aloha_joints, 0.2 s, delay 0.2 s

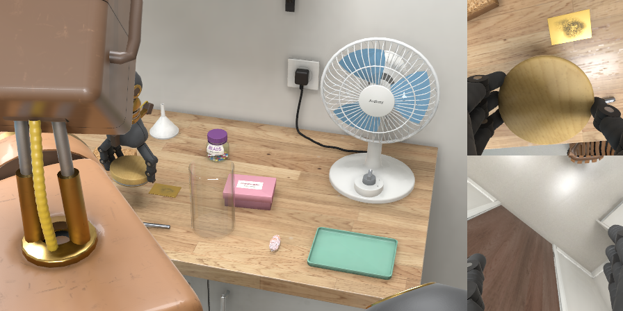R joints -7 143 119 -43 61 110, 434 -369 390, 0 0 -100, 0 100 0, 126, tips 0 -75 145, 23 74 147, 0 74 147, -23 74 147. L joints -1 74 67 -111 78 -82, 410 773 114, 4 15 -99, 50 -86 -11, 92, tips 0 57 145, 23 -48 147, 0 -53 147, -23 -48 147. Torso joints 890. Camera -95 -657 1100, 40 74 -54, 88 -48 -1
[-0.018, 1.296, 1.168, -1.943, 1.353, -1.423, 0.73, 0.000, 0.057, 0.145, 0.023, -0.048, 0.147, 0.000, -0.053, 0.147, -0.023, -0.048, 0.147, -0.124, 2.492, 2.077, -0.759, 1.056, 1.913, 1.00, 0.000, -0.075, 0.145, 0.023, 0.074, 0.147, 0.000, 0.074, 0.147, -0.023, 0.074, 0.147, 0.890]

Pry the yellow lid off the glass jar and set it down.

[0.006, 1.172, 0.982, -1.940, 1.204, -1.419, 0.62, 0.000, 0.030, 0.145, 0.023, -0.035, 0.146, 0.000, -0.038, 0.147, -0.023, -0.035, 0.146, -0.123, 2.489, 2.078, -0.762, 1.058, 1.914, 1.00, 0.000, -0.075, 0.145, 0.023, 0.074, 0.147, 0.000, 0.074, 0.147, -0.023, 0.074, 0.147, 0.890]
